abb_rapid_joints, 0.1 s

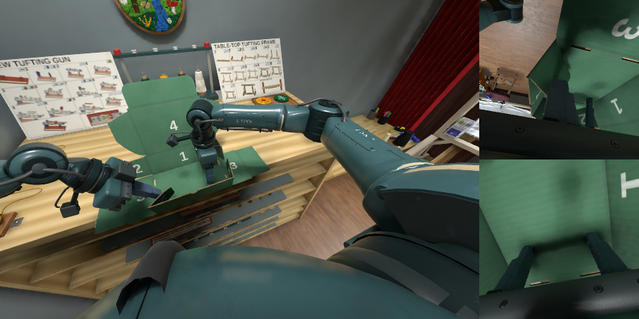R joints 79 26 -84 92 -98 86 -26, 475 -67 16, 0 9 -100, 100 1 0, 74. L joints 91 52 -99 116 -76 51 -31, 406 82 67, 2 -57 -82, 100 3 0, 0. Torso joints 351. Base. Camera 102 -32 431, 65 -28 -71, -39 -92 0
T_ROB_R: MoveAbsJ [78.6,26.3,-84.3,91.7,-97.8,86.4,-26.0], vmax, fine, tool0;
T_ROB_R: g_MoveTo 74.3;
T_ROB_L: MoveAbsJ [91.2,51.8,-98.8,116.2,-75.6,51.4,-30.6], vmax, fine, tool0;
T_ROB_L: g_MoveTo 0.0;
Set_torso [350.6];
Set_base [0.0,0.0,0.0];

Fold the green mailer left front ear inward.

T_ROB_R: MoveAbsJ [78.5,26.3,-85.1,91.0,-97.3,85.5,-26.4], vmax, fine, tool0;
T_ROB_R: g_MoveTo 74.6;
T_ROB_L: MoveAbsJ [93.0,49.8,-102.0,118.2,-77.5,48.2,-26.5], vmax, fine, tool0;
Set_torso [346.9];
